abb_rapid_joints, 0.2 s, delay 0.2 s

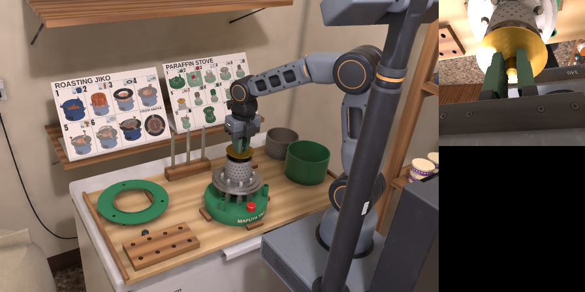R joints -20 5 116 0 58 20, 411 125 255, 1 1 -100, -1 -100 -1, 15. Torso joints 566. Base. Camera -493 789 925, 72 -47 -52, -52 -85 5
MoveAbsJ [-19.6,5.3,116.4,0.1,57.6,20.1], vmax, fine, tool0;
g_MoveTo 14.7;
Set_torso [566.5];
Set_base [0.0,0.0,0.0];

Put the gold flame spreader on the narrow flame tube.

MoveAbsJ [-19.3,6.5,116.8,0.2,56.5,19.7], vmax, fine, tool0;
g_MoveTo 0.3;
Set_base [0.1,0.0,0.0];
